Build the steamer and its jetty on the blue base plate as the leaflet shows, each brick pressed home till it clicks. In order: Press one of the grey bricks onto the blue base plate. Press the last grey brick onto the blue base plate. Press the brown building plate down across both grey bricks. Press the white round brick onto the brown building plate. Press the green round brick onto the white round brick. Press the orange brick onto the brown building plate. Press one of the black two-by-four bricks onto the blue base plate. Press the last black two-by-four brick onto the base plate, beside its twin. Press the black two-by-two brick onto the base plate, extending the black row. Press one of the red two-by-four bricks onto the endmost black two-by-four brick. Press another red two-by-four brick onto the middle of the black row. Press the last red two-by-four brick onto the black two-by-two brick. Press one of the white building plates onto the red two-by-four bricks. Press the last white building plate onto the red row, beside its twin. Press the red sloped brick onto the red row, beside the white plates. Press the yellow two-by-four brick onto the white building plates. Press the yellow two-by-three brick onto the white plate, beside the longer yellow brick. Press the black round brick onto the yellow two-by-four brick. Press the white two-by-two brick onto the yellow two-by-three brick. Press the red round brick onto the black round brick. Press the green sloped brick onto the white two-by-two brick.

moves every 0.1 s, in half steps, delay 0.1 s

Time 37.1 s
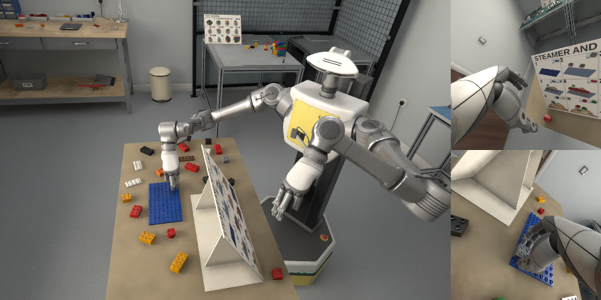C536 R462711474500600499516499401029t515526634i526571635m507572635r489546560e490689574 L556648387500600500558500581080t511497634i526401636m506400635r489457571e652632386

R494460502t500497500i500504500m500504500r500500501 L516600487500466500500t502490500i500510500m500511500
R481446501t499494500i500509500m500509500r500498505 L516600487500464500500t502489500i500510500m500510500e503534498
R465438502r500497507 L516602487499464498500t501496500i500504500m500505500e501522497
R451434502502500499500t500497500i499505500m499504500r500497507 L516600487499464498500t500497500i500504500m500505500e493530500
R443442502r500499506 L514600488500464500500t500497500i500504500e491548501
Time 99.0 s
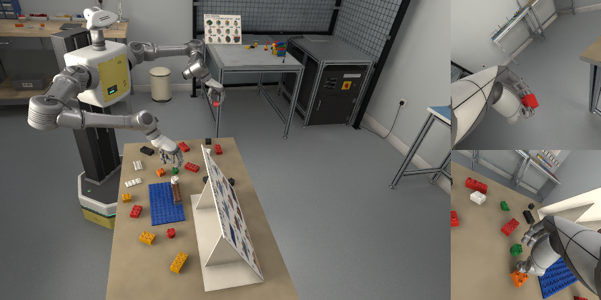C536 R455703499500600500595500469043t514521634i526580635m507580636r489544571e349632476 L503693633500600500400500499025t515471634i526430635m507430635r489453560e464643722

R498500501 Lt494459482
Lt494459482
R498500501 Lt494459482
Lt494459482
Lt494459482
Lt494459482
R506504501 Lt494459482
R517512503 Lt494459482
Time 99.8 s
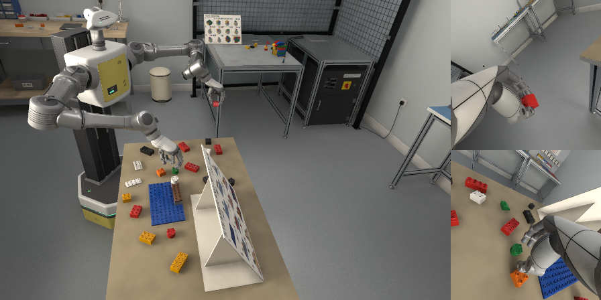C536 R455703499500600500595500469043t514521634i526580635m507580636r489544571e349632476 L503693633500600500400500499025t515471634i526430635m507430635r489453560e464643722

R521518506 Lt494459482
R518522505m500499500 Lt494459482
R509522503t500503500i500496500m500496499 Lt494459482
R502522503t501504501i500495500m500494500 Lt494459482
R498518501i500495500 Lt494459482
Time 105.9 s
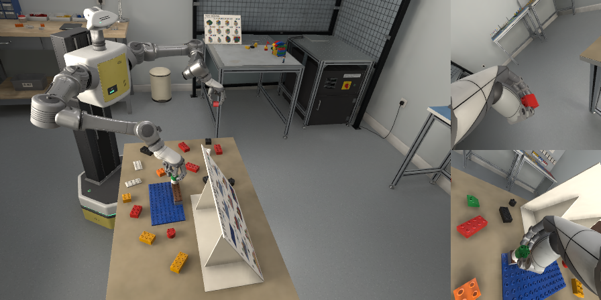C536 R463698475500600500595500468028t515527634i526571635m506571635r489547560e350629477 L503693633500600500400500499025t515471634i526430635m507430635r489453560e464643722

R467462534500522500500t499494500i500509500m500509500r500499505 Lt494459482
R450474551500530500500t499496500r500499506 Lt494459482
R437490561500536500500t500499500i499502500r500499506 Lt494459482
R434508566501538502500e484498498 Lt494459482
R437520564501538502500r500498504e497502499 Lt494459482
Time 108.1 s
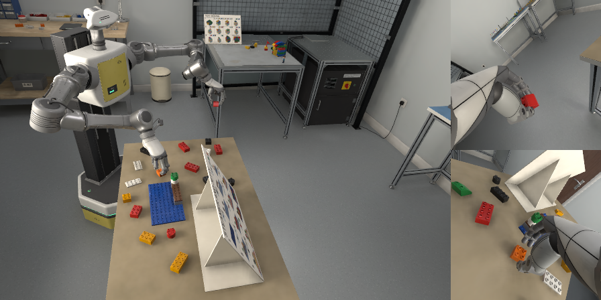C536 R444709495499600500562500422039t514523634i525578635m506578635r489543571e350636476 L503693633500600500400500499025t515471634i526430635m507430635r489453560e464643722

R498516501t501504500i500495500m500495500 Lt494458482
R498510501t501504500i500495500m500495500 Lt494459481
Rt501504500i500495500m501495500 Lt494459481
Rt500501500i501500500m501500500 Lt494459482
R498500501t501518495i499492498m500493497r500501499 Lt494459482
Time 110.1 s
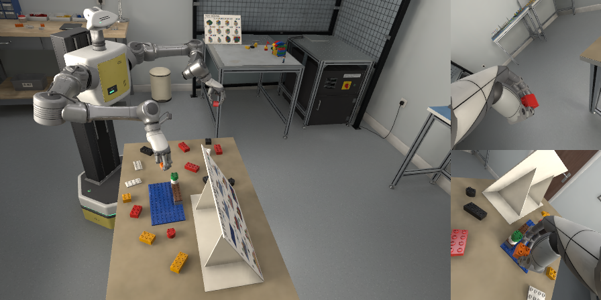C536 R453690479498600501546501411025t515530634i526571635m507572635r489547560e356628478 L503693633500600500400500499025t515471634i526430635m507430635r489453560e464643722

R549502412497520499500t505541481 Lt494459482
R545518417497520499500t505541481 Lt494459482
R538532431497518499500t505541481 Lt494459482
R529542449496516498500t505541481 Lt494459482
R516544470496512498500t505541481 Lt494459482
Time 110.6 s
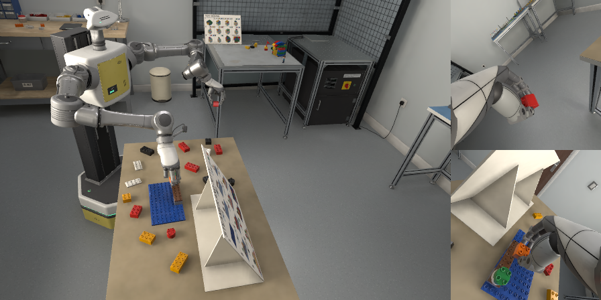C536 R465694458498600502529502404025t515530634i526571635m507571635r489547560e369633482 L503693633500600500400500499025t515471634i526430635m507430635r489453560e464643722

R506542487t505541481 Lt494459482
R501528497499504498500t505541481 Lt494459482
Rt505541481e509506503 Lt494459482
Rt505541481 Lt494459482
Rt505541481 Lt494459482
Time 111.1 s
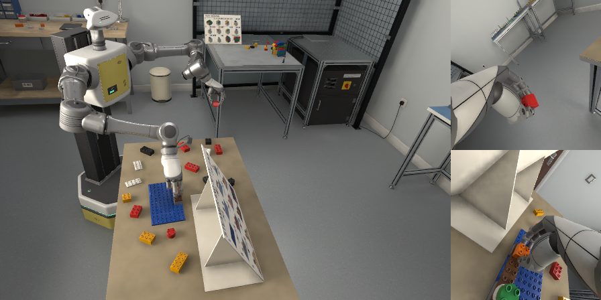C536 R467701455499600501524501403025t515530634i526571635m507571635r489547560e371636482 L503693633500600500400500499025t515471634i526430635m507430635r489453560e464642723

Rt505541481 Lt494459482
R498498501t505541481 Lt494459482
R498500501t505541481 Lt494459482
R498504504t505541481 Lt494459482
R498506504497498499500t505541481 Lt494459482
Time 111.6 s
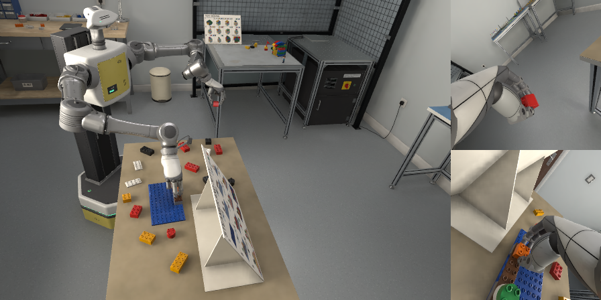C536 R467702455499600501524501403025t515530634i526571635m507571635r489547560e371637482 L503693633500600500400500499025t515471634i526430635m507430635r489453560e464642722

R499506503t505541481 Lt494459482
R498504501500500500500t505541481 Lt494459482
R498504501t505541481 Lt494459482
R497504502t505541481 Lt494459482
R498508504t505541481 Lt494459482
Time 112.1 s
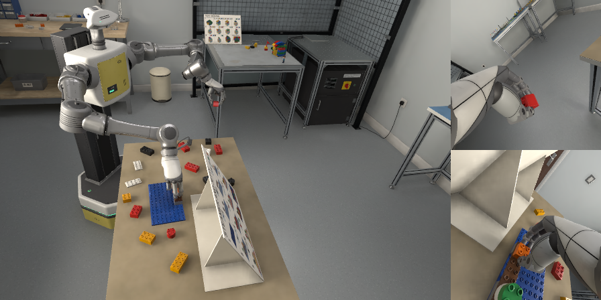C536 R467703455499600500525500403025t515530634i526571635m507572635r489547560e371638482 L503693633500600500400500499025t515471634i526430635m507430635r489453560e464642722

R498514501t505541481 Lt494459482
R498518501t505541481 Lt494459482
R498520501t505542481m499479491 Lt494459482
R498518501t505541481 Lt494459481
Rt505542481 Lt494459481
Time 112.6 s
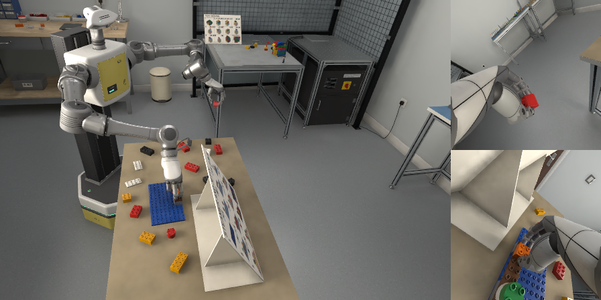C536 R467704456500600500525500403025t515530634i526571635m507571635r489547560e371639482 L503693634500600500400500499025t515471633i526430635m507430635r489453560e464642722

Rt505541481 Lt494459482
Rt505542481 Lt494459482
R498514501t503531489i498484495m499485494 Lt494459482
R498508501t501509498i499495499m500495499 Lt494459482
R498502501t500499500i500501500m500500501 Lt494459482
Rm500501500 Lt494459482
R497500502i500501500 Lt494459482
R497486502t500500499i500501500m500501499 Lt494459482
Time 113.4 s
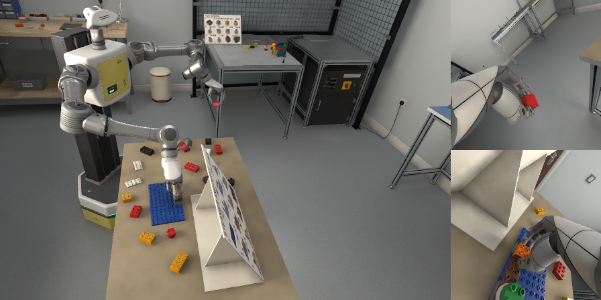C536 R467704455499600500525500403030t515527634i526573635m507573635r489547560e371638482 L503693633500600500400500499025t515471633i526430635m507430635r489453560e464642722

R496470505t500498500i500503500m500503500 Lt494459482
R491450511t499493500i500507500m500507500r500498504 Lt494459482
R486444526t499493500i500507500m500507500r500499505e492470498 Lt494459482
R494448552500498500500t499496500i500504500m500504500r500499506e502468503 Lt494459482
R512458579r500499506 Lt494459482
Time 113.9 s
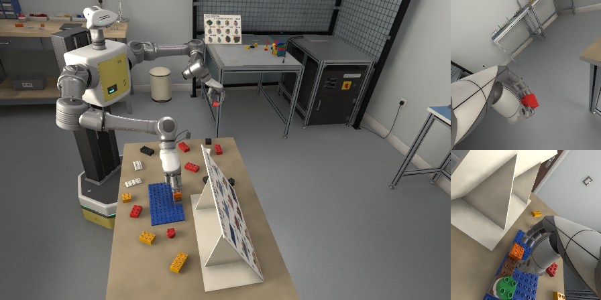C536 R466694461500600500525500403044t514521634i526580635m507581635r489546565e369632482 L503693633500600500400500499025t515471633i526430635m507430635r489453560e464642723

R534472590500496500500 Lt494459482
R551486591500494500500r500498504 Lt494459482
R563502588501492502500 Lt494459482
R571510580501490502500e578514541 Lt494459482
R573520569500486500500e575514544 Lt494459482
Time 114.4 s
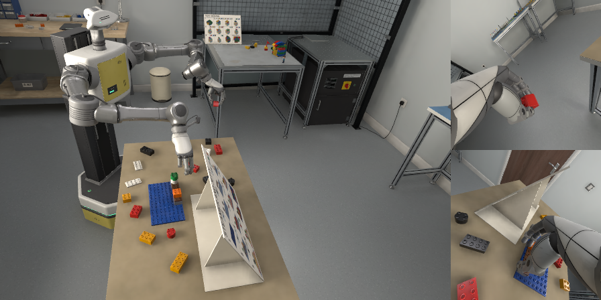C536 R479692483499600500531500405043t514521634i526580635m507581635r489543571e383633488 L503693633500600500400500499025t515471633i526430635m507430635r489453560e464643722

R571528556500484500500 Lt494459482
R564534539501482497500 Lt494459482
R553538522501484497500 Lt494459482
R539538508501486497500 Lt494459482
R528532498499488498500 Lt494459482
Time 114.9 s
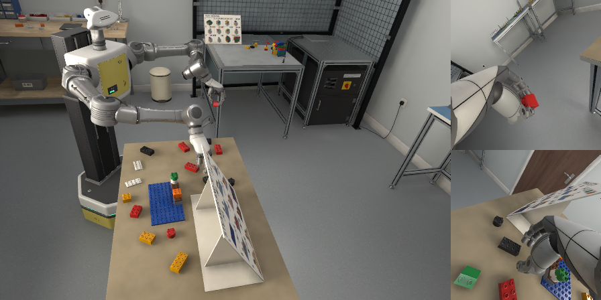C536 R495700492499600500544501410043t514521634i526580635m507581635r489543571e395639497 L503693633500600500400500499025t515471633i526430635m507430635r489453560e464643722

R513518494499492498500 Lt494459482
Lt494459482
Lt494459482
Lt494459482
Lt494459482
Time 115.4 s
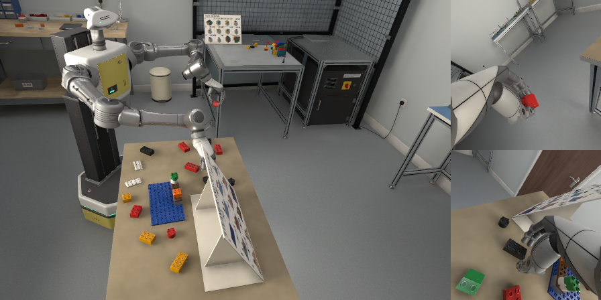C536 R497703491499600500547500412043t514521634i526580635m507581635r489543571e396641497 L503693634500600500400500499025t515471633i526430635m507430635r489453560e464643723

Lt494459482
R505504497 Lt494459482
R514512488500498500500 Lt494459482
R517520486 Lt494459482
R514522488 Lt494459482
R508522494t501503500i500496500m500497500 Lt494459482
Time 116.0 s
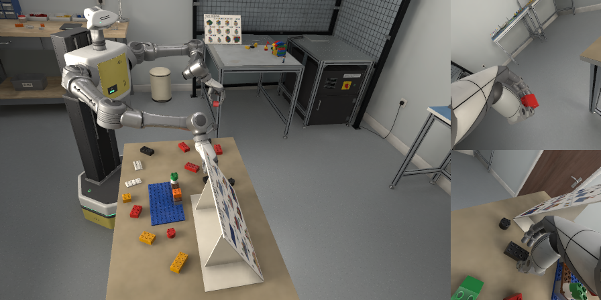C536 R500707489499600500548501412043t514521634i526580635m507581635r489543571e399643500 L503693634500600500400500499025t515471633i526430635m507430635r489453560e464643723

R502522496t501505500i500495500m500495500 Lt494459482
R498522501i500495500 Lt494459482
R497516502t501504500i500495500m500495500 Lt494459482
R498508501t500503500i500495500m500495500 Lt494459482
R497502499t500503500i500495500m500495500 Lt494459482
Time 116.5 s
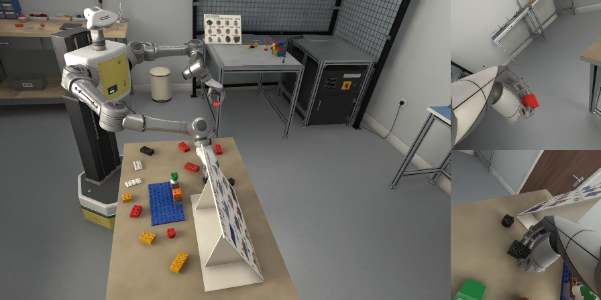C536 R501712488499600500548500412030t515526634i526573635m507573635r489543571e399646501 L503693634500600500400500499025t515471633i526430635m507430635r489453560e464643723

R497500499t500500501i500495500m500495500 Lt494459482
Rt501509498i499496499m500496499 Lt494459482
R498502501t503527491i498489496m499490495r500501497 Lt494459482
Rt505542482i497482493m499483492r500500497 Lt494459482
Rt505542481i497480492m499481491r500500497 Lt494459482
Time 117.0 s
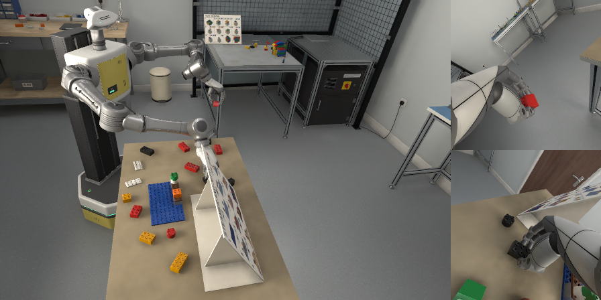C536 R501712488499600500548500412026t515529634i526571635m507571635r489544569e399647501 L503693634500600500400500499025t515471633i526430635m507430635r489453560e464643723

Rt505542481i497478492m499479491r500500497 Lt494459482
Rt505541482r500500497 Lt494459482
R498490501500498500500t505541481r500500497 Lt494459482
R502476503t505541481r500501497e512484507 Lt494459482
R509458513500488500500t505541481r500501497 Lt494459482
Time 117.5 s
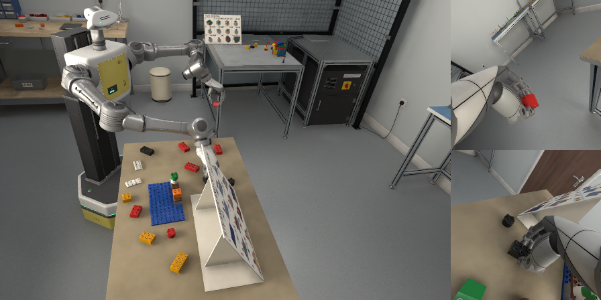C536 R501710489499600500548500412025t515529634i526571635m506571635r489544564e399645501 L503693633500600500400500499025t515471633i526430635m507430635r489453560e464643723

R514444524500476500500t504541482r500501497 Lt494459482
R498438523500466500500t504541482r500501498 Lt494459482
R471440507500464500500t504541482 Lt494459482
R450446490502462499500t504541481r500502499 Lt494459482
R436456480503462501500t504541481 Lt494459482
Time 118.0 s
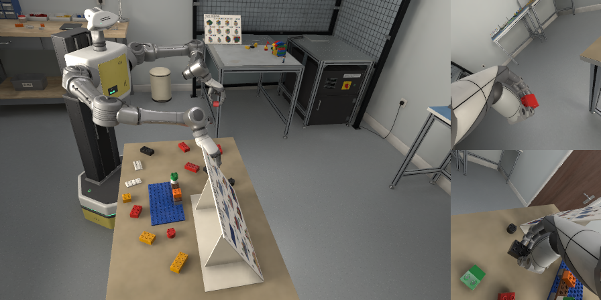C536 R498696492499600499570500429025t515529634i526571635m506571635r489546561e391637494 L503693634500600500400500499025t515471633i526430635m507430635r489453560e464643723

R429468473501462502500t504541481e418472449 Lt494459481
R427476470501462502500t504541482e417472455 Lt494459481
R427480467503462501500t504541482 Lt494459482
R426486465503462501500t504541482 Lt494459482
R427486462502462499500t504541482 Lt494459482
